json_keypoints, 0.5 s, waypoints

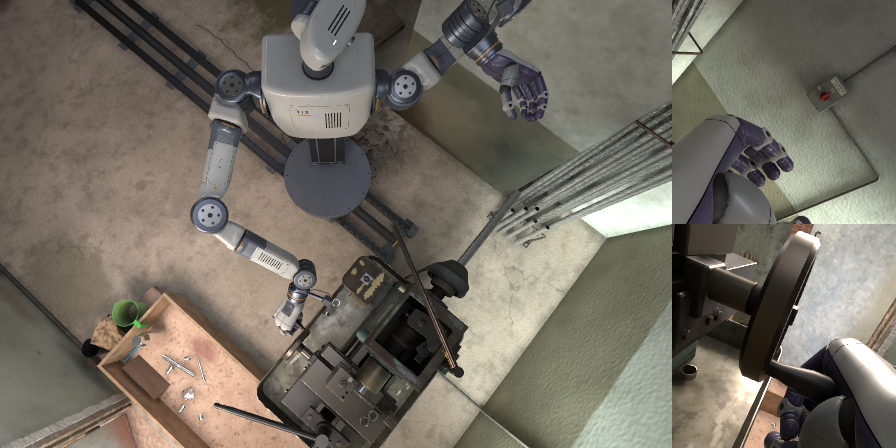R 727 -103 113, 47 5 -88, 70 -63 34, 0, tips 12 28 123, 19 29 92, 6 34 88, -9 30 82, -19 32 77. L 258 429 660, 99 7 -14, 10 -98 18, 41, tips 15 -19 124, 21 -75 125, 4 -76 125, -12 -76 122, -27 -78 109. Camera 616 36 1408, -18 0 -98, 2 100 0
{"right": {"points": [670.7, -109.0, 219.2, 720.0, -97.2, 110.0, 734.0, -109.7, 116.8], "thumb": [11.8, 27.5, 122.9], "index": [18.6, 29.3, 91.8], "middle": [5.7, 34.2, 88.3], "ring": [-8.6, 30.1, 81.9], "little": [-19.1, 32.2, 76.8]}, "left": {"points": [139.4, 420.6, 677.3, 260.8, 399.2, 665.9, 254.9, 459.3, 654.8], "thumb": [15.3, -18.8, 124.1], "index": [21.0, -74.9, 125.3], "middle": [4.1, -75.6, 125.1], "ring": [-12.4, -76.3, 121.7], "little": [-27.3, -78.4, 109.0]}}

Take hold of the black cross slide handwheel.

{"right": {"points": [731.7, -163.6, 246.8, 781.0, -151.8, 137.6, 795.0, -164.3, 144.4], "thumb": [12.0, 29.0, 122.3], "index": [19.6, 30.9, 92.3], "middle": [5.8, 33.3, 86.3], "ring": [-8.8, 30.2, 82.0], "little": [-17.6, 32.3, 76.5]}, "left": {"points": [152.4, 415.2, 680.5, 270.4, 381.0, 664.4, 272.3, 442.7, 666.0], "thumb": [15.4, -18.5, 124.2], "index": [21.0, -75.5, 125.4], "middle": [4.1, -75.8, 125.2], "ring": [-12.5, -76.1, 121.6], "little": [-27.2, -78.5, 109.0]}}
